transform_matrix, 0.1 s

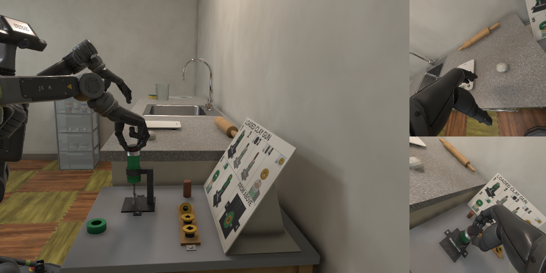R 397 -423 196, 13 9 -99, 99 0 13, 20, tips 14 27 124, 24 64 126, 6 61 125, -10 43 56, -22 42 51. L 437 -12 283, 0 0 -100, -100 0 0, 96, tips 15 12 123, 21 -106 124, 4 -106 125, -13 -107 122, -28 -104 102. Camera 156 -1300 437, 47 85 -23, 88 -48 3
right matrix: -0.007 0.992 0.127 0.397 0.996 -0.004 0.087 -0.423 0.087 0.127 -0.988 0.196; gripper: 0.020; thumb: 0.014 0.027 0.124; index: 0.024 0.064 0.126; middle: 0.006 0.061 0.125; ring: -0.010 0.043 0.056; little: -0.022 0.042 0.051
left matrix: 0.000 -1.000 -0.002 0.437 -1.000 0.000 0.001 -0.012 -0.001 0.002 -1.000 0.283; gripper: 0.096; thumb: 0.015 0.012 0.123; index: 0.021 -0.106 0.124; middle: 0.004 -0.106 0.125; ring: -0.013 -0.107 0.122; little: -0.028 -0.104 0.102

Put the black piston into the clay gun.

right matrix: 0.002 1.000 0.022 0.399 0.996 -0.004 0.092 -0.422 0.092 0.021 -0.996 0.188; gripper: 0.005; thumb: 0.017 0.046 0.118; index: 0.021 0.050 0.121; middle: 0.006 0.052 0.122; ring: -0.011 0.043 0.056
left matrix: 0.000 -1.000 -0.001 0.436 -1.000 0.000 0.000 -0.012 0.000 0.001 -1.000 0.283
